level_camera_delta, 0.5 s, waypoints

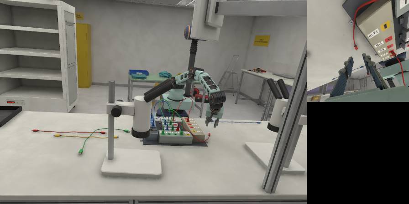R 424 503 1180, 17 81 57, -95 -1 30, 36. Base. Camera 606, 2 31 95, 100 -8 0

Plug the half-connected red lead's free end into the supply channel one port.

R503530495499499500500 B500500500
